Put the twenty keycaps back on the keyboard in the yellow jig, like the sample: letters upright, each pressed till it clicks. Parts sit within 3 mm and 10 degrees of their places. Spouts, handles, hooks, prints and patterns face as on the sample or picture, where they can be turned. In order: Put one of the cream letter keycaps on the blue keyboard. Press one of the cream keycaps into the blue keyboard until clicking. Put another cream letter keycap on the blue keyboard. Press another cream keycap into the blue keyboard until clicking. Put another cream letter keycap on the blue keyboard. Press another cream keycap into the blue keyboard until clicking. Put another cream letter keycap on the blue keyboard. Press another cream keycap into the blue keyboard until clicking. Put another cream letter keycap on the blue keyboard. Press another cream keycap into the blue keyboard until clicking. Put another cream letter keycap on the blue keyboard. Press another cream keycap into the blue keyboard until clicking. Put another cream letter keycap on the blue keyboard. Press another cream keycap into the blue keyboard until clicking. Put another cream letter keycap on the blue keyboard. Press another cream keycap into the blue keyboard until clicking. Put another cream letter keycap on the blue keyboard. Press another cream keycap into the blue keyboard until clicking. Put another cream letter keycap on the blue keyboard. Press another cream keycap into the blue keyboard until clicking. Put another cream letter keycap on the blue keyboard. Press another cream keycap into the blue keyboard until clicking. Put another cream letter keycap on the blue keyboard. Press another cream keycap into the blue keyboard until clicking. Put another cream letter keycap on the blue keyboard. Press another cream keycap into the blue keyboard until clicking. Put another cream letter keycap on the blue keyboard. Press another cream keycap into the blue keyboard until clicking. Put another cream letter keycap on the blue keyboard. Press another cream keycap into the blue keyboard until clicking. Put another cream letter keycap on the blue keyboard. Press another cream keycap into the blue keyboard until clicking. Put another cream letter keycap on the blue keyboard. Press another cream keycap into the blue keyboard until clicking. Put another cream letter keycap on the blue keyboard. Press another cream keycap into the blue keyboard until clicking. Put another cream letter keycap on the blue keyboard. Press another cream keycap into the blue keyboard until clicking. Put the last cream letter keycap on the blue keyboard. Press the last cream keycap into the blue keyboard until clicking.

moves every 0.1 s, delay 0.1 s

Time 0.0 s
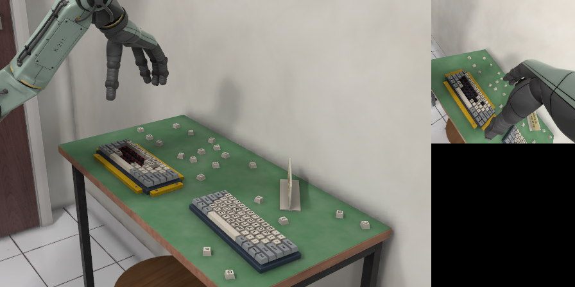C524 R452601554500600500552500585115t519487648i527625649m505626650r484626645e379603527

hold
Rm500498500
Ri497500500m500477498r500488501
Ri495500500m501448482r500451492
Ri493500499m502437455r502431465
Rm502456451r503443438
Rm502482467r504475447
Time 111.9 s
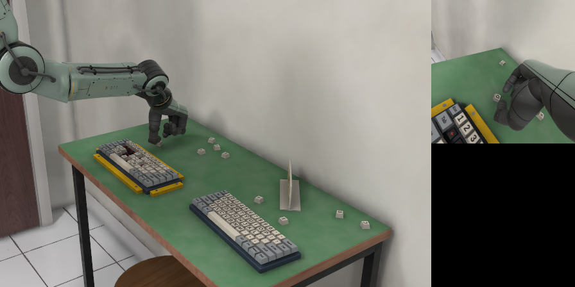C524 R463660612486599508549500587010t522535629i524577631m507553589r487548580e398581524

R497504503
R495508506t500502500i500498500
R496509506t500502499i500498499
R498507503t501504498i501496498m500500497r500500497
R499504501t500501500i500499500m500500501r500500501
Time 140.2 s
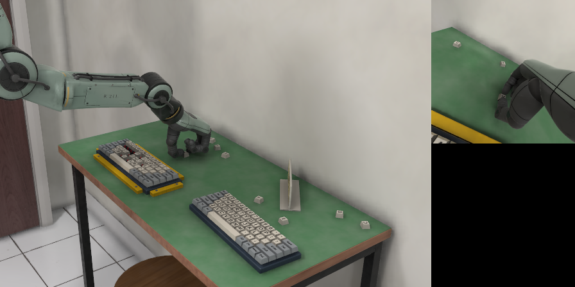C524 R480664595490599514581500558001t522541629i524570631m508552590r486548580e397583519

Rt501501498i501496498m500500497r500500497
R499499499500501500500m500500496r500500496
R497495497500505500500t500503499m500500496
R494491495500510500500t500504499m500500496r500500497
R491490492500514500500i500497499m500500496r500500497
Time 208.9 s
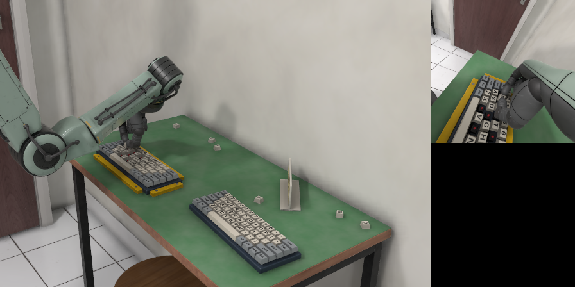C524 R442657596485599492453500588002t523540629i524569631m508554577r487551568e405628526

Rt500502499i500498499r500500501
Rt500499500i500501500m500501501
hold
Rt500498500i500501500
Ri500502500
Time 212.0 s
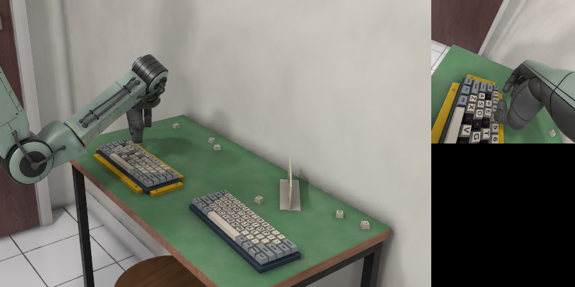C524 R447655603496600504477495597010t522536629i524577630m508553589r487548579e399631522

R514500524499519502500
R515501523499519502500
R515501524500519502500
R515502524500519502500
R514502524500519501500
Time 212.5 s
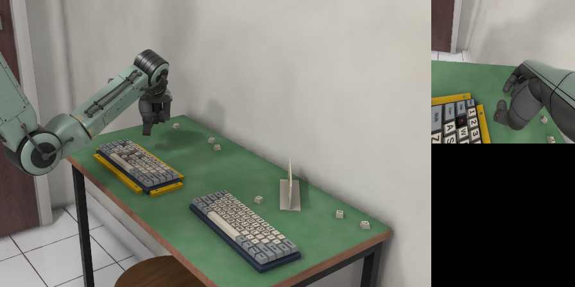C524 R455655616492600504513497599011t522535629i524578630m508553590r487549579e402628528

R514502524500519501500
R514503524501519502500
R515503524501519502500
R515504523500519502500
R515503523501519502500
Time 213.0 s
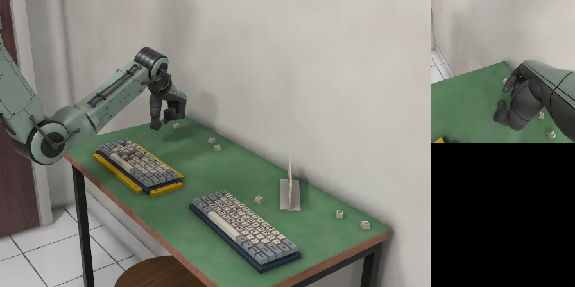C524 R463657630490599507547499588011t522535629i524578630m508553590r487549579e404626536

R514504523501519502500
R514505522501518501500
R511506520501515501500
R509507515501512501500
R505505508501507500500
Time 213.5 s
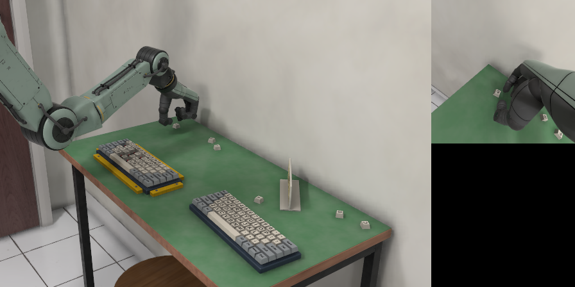C524 R471659642488599512573501568011t522535629i524578630m508553590r487549579e407621545

hold
hold
hold
R500503504
R499507508t500502499i500499500
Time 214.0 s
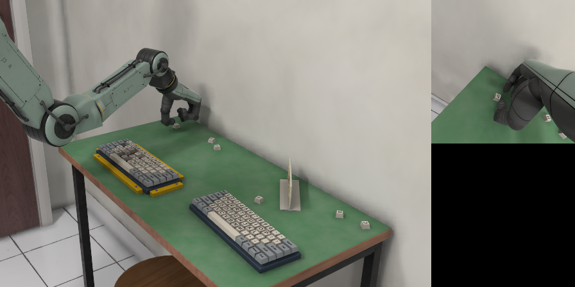C524 R472660644489599513577500564011t522535629i524578630m508553590r487549579e407620546

R499508507t500501499
R499507504t500503499i500497499m500500497r500500498
R499504501t500502500i500497500m499500500r500500501
Rt500501500i500499500m499500500r500500501
Rt500499501m500500501
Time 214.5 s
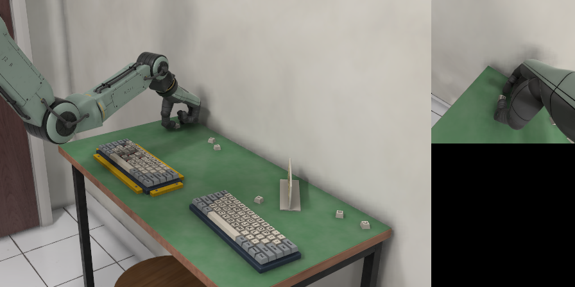C524 R472664647489599513577500564007t522538628i524575630m508553588r487549579e407619547

Rt500502500i500498500
Rt500503500i500496500
Rt500504500i501495501m500500501
Rt500503500i501495500
Rt500503500i500497500
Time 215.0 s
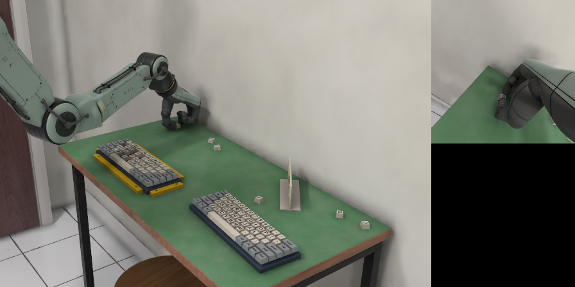C524 R471664647489599513577500564002t522541629i524571631m508552589r487549580e407620547

Rt500499499i500499499
Rt500501498i500497498m500500498r500500498
Ri501496498m500499496r500500496
R499499499t501503499
R497496495m500500496r500500496
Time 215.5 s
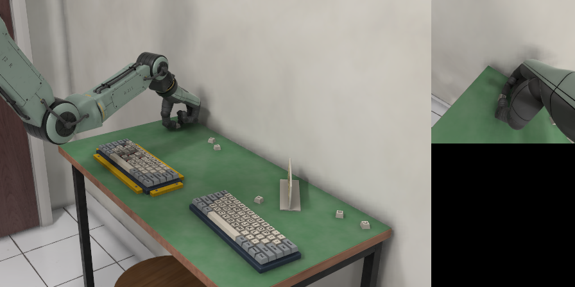C524 R471664646489599513577500564001t522540628i525569630m508552586r487549576e407620547

R493492489500501500500m500500496r500500497
R487489480500502500500m500500496r500500497
R481489470500504500500m500500496r500501497
R476489463499505500500
R473490459499505500500
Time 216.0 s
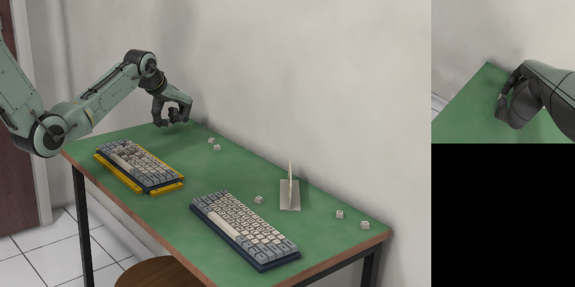C524 R465659636490599514580499560001t523540628i525569631m508552581r487549572e402625540

R473492458500505500500m500501499r500501499
R473493457499505501500
R472494457499505501500
R473495458499505501500
R475497460499504501500
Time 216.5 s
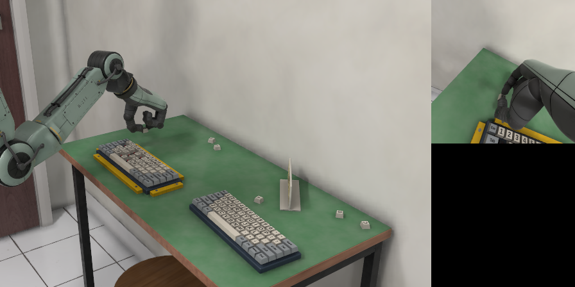C524 R449654613492599515585499552002t523540628i525569631m508553579r487550571e388633522

R477499465499504501500
R483502474
R489504484499502500500
R495503492
hold
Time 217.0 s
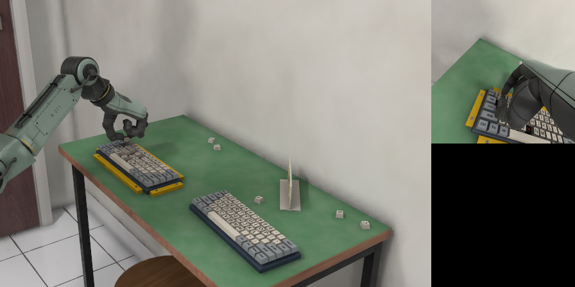C524 R440654599493599515588499547002t523540628i525569631m508553579r487550571e377635507

hold
hold
R500504500500500501500t500506498i501495498m500501499r500500499
R500507500i501494498m500501498r500501498
R500507500m500501498
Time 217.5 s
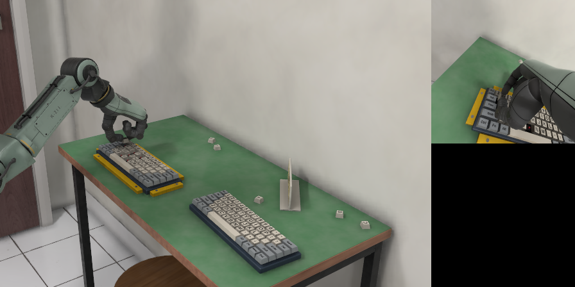C524 R440656599492599515588500547002t522541629i525570631m508553579r487551570e377635506

R500506500t501507497m500500498r500501498
R500505500i501494497
R500504500t501505498i501495498
Rt500502499i500498499r500500501
Rt500499500i500501500m500500501
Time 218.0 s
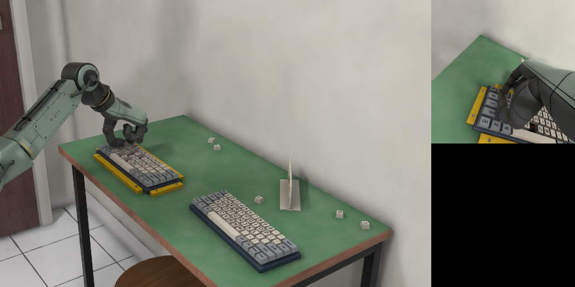C524 R440658599492599515588500547002t522541629i525569631m508554576r487552568e376635505

hold
Rt500498500i500502500
hold
Rt500498500i500502500
R500498500t500498501i499502501
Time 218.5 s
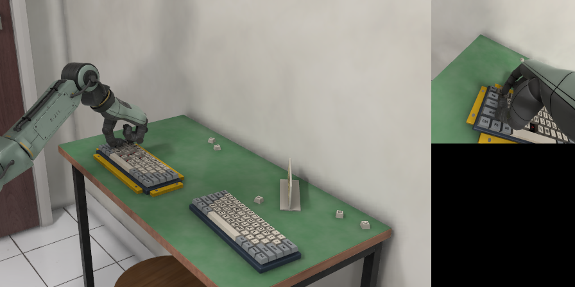C524 R440658599492599515588500547003t522540628i525570631m508554577r487552569e376635505

R500495500499500499500t500502500i499499500m500499513r500497511
R500495500497500496500t500506500i500495500
R499498500494500493500i500494500m500500509r500498508
R498500500492500492500t500504500i501495500
R498500501493500492500t500503500i501495499
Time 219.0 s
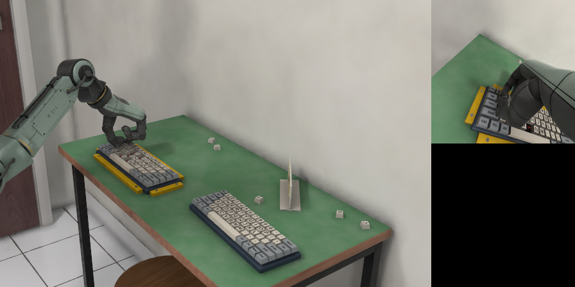C524 R440657598499600508588497547000t522544628i525567631m508552589r487548579e377635506

R500502501496500495500t500503500
R500504500498501498500t500504500i500498500
R500508500499503500500t500504500
R500512500500505500500t500500499i500499499
R500518499500505500500t501502499i501497499m500500498r500500498
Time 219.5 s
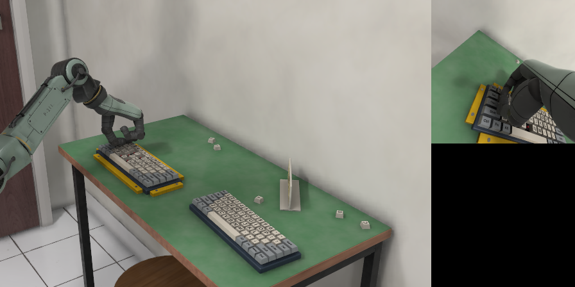C524 R440658598506600503590494544000t522548628i525563630m508553589r487548580e377635508

R500522499t501504499i501495499m500499496r500500496
R499522499i500495500
Rm500500496r500500496
Rm500500496r500500497
Rm500500496r500500497
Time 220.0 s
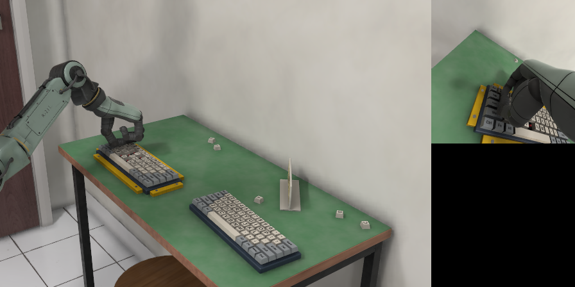C524 R440659599507600505591492541000t521548626i526562627m508552584r487548574e377635507

R500519498t502504500r500500497
R500507498t502500501i500501502m500500501r500501500
R500494498t501493502i498509503m500500505r500500505
R503486497t501488504i498515503m500500506r500499507
R508482494500501500500t500489502i498513502m500501506r500500506
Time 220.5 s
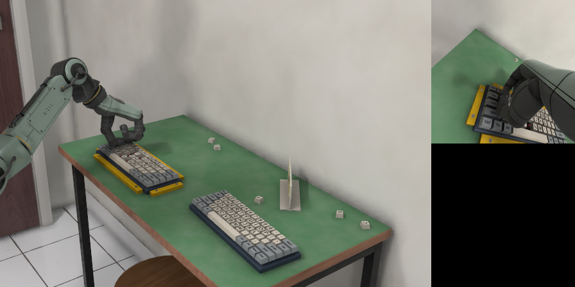C524 R440657598505600503591494541000t522544627i525567630m508552585r487548575e377635508

R521486486500503501500i499507500m500500503
R535491479501506501500m500500502
R543494475501507501500
R546495472501507501500
R547495470502508501500
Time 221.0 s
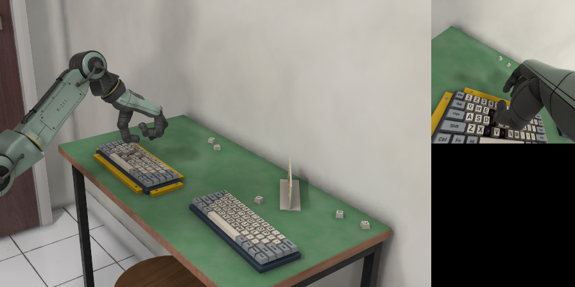C524 R456651588504600504594495533011t522535629i523577630m508552590r487549580e380635510

R547496470502508500500
R547496471501508500500
R547497471501508500500
R547497471501508500500
R547497471501508500500
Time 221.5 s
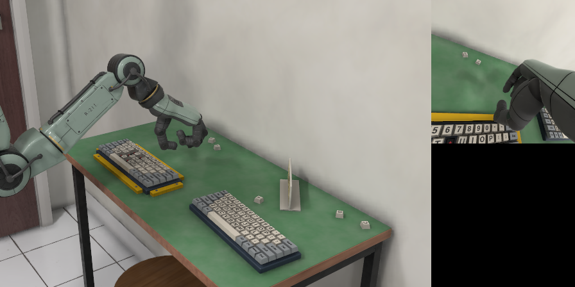C524 R482649571502600507598497519011t522535629i523577630m508552590r487549580e388634513

R547496471501508500500
R547497471501508500500
R548497471501508500500
R547497471502508500500
R547497471502508500500
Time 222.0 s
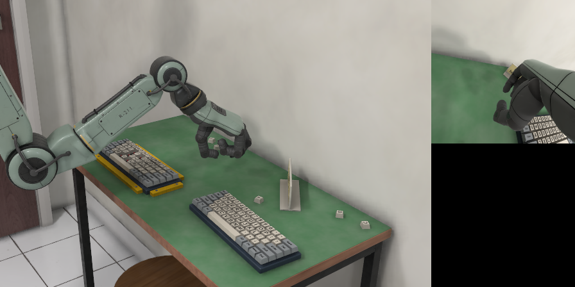C524 R508647555502600509600498504011t522535629i523577630m508552590r487549580e404630515

R547497471501508500500
R547497471501508500500
R547498471501508499500
R547498471502508499500
R546498471502508500500
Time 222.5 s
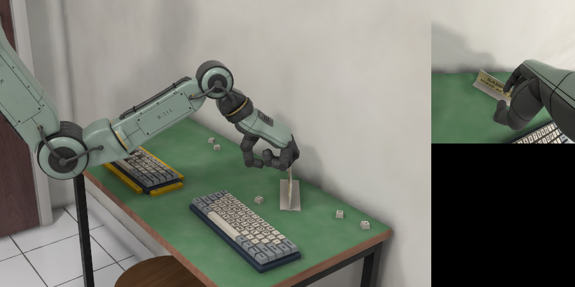C524 R533646538502599512599499490011t522535629i523577630m508552590r487549580e422623514

R547499471501508499500
R547500472501508499500
R546503472502509499500
R545507473502508499500
R535520479501506499500
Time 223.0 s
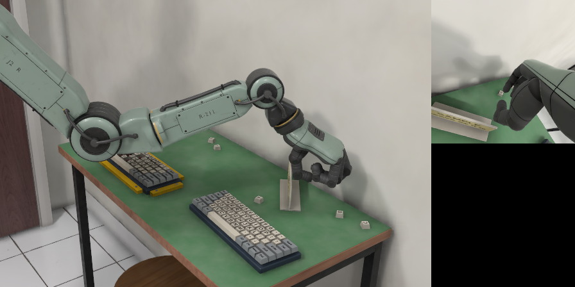C524 R559647522503599516597501475011t522535629i523577630m508552590r487549580e441611510

R522531487500504499500
R510531495
R503523500
R500513502
R499505502500501499500
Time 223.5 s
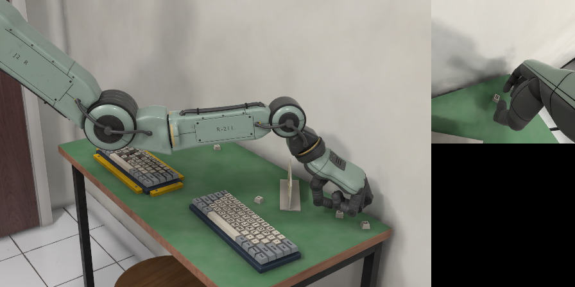C524 R567660517504599516596501470011t522535629i523577630m508552590r487549580e449604507

hold
hold
hold
hold
R503504503
R506508505t500502500i500499500
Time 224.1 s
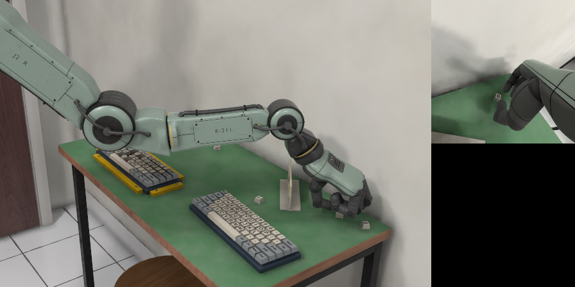C524 R567660517505599516595500470011t522535629i523577630m508552590r487549580e448604508

R505508505
R501507503t500503499i500497499m500500497r500500498
Rt500502500i500498500m500501500r500499500
Rt500500499m499500500
R500500500t500499500m500500501r500500501
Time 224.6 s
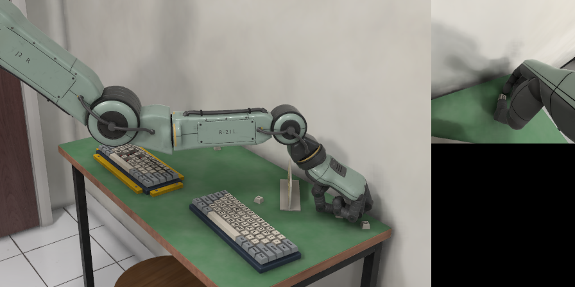C524 R569664519505599516595500470007t522538629i524575630m508552588r487548579e450602509

Rt500502500i501496500m500500501
Rt500504500i501495500
Rt500504500
Rt500503500i500497500
Rt500502500
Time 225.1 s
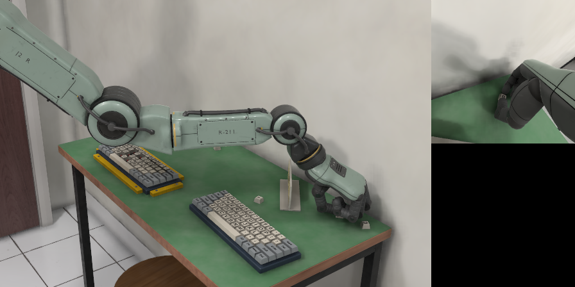C524 R569664519505599516595500470002t522540628i525571630m508552590r487548580e450602509

Rt500499500i500499500
Rt500501498i500497498m500500497r500500498
R500499500m500499496r500500496
R500491500t500503499i500496499m500500496
R500481500m500500496r500500496
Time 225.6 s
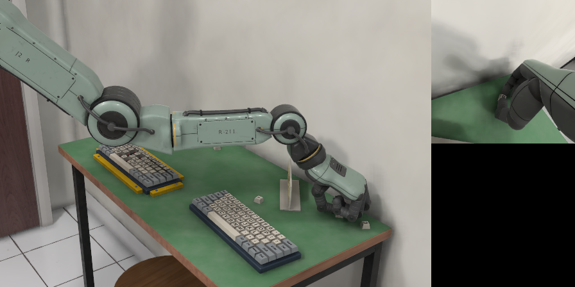C524 R569663519505599516595500470002t522540628i524570630m508552586r487548577e450602509

R498469501500499500500i501497499m500500496r500500497
R493462503t501504498i501497498m500500496r500500497
R482467509500497500500m500500497r500501497
R470477514500494500500
R462486517500492501500t500504499m500501498r500501498
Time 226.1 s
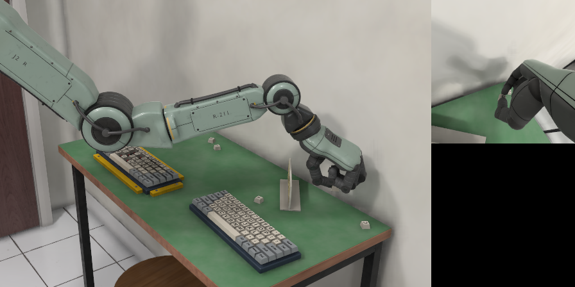C524 R564647522505599516596499473001t523540628i525569631m508552581r487549572e447605509

R456492520500491501500
R452497522500491501500
R451499522500491501500
R451500522500491501500
R451501523501490501500
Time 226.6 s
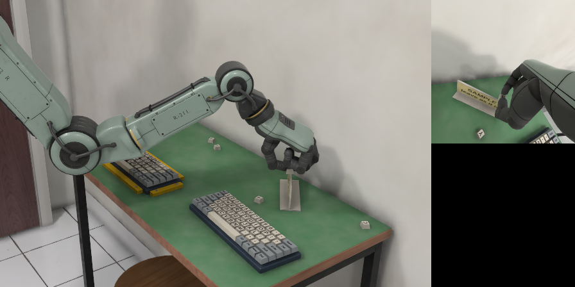C524 R539643533503599516599499488002t522540629i525569631m508553579r487550570e430619511

R451501522501490502500
R452501522500490502500
R452502522500491501500
R451502522500491501500
R450502522500490501500
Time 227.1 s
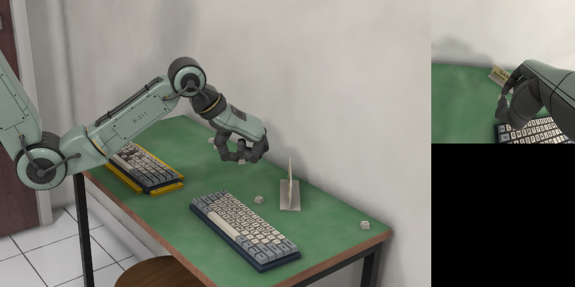C524 R513644545500599516600499505002t522541629i525569631m508553579r487550570e411628512

R451503522501490501500
R452503522501491501500
R452503523500491501500
R451503523500491501500
R451503522500490501500
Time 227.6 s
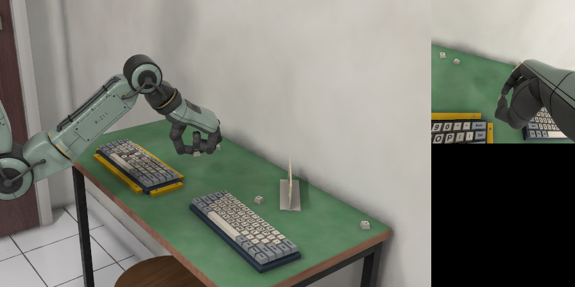C524 R486645557498599516598499522002t522541629i525569631m508553579r487550570e393633510

R451503522500490501500
R451504522501491502500
R451504522501491502500
R451505522500490501500
R455509521500491501500
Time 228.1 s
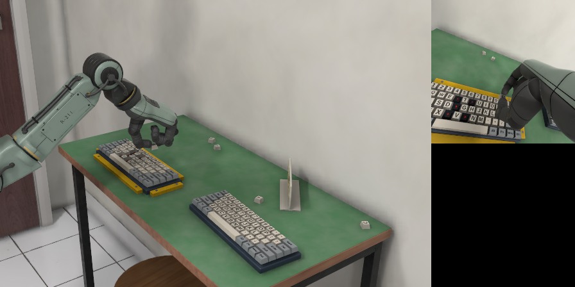C524 R460646569494599515592500538002t522541629i525569631m508553579r487550570e377635505

R460513518501492501500
R472517512501495501500
R487519506
R497514502
R500506500
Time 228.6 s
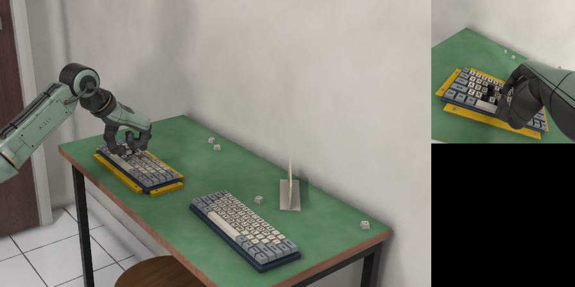C524 R445654576492599515589500546002t522541629i525569631m508553579r487550570e368635497

R500502500500499500500
hold
hold
R500501500t501506497i500494497m500500499r500501499
R500504499m500500498r500501498
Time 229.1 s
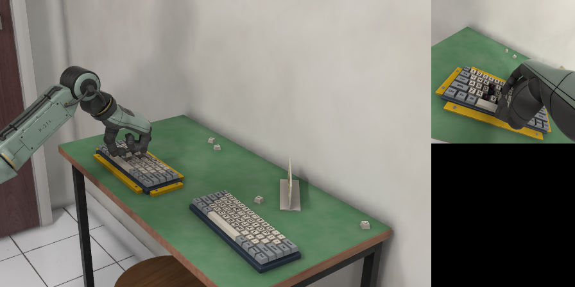C524 R445655576492599515588500547002t522541629i525569631m508553579r487550570e368635496

R500507499t501507497i501494497
R500507500m500501498r500501499
R500505500
R500504500r500501499
Rt501503499i501497499
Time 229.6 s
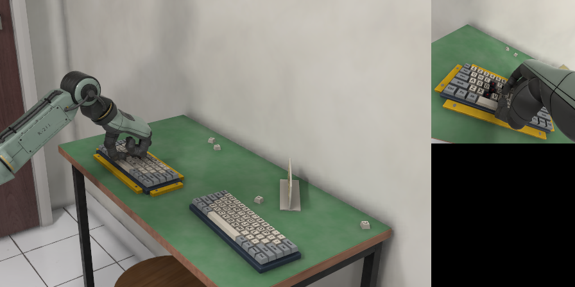C524 R445658576492599515588500547002t522541629i524569631m508554576r487552568e366634495

Rt501500500i500501500m500499501r500499500
R500501500t500499500
hold
Rt500498500i500502500
hold
